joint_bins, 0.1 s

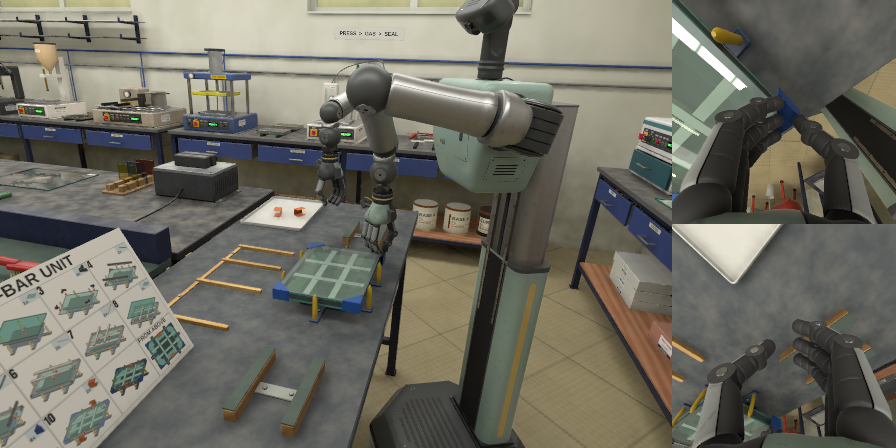R joints 119 69 -133 122 -72 1 -68, 403 -375 989, -1 0 -100, -89 -46 1, 19, tips 0 -19 145, 23 18 147, 0 18 147, -23 18 147. L joints 104 -5 -118 120 -56 -1 -128, 298 -46 945, -2 -1 -100, -94 -34 3, 11, tips 0 20 146, 23 -10 146, 0 -8 147, -23 -9 147. Torso joints 824. Base. Camera 625 1061 1456, -16 -92 -36, -99 16 3

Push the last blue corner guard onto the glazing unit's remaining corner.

128 128 128 128 128 128 128 40 128 128 128 128 128 128 128 128 128 128 128 128 128 129 127 127 128 129 127 0 128 128 128 128 128 128 128 128 128 128 128 128 128 128 128 128
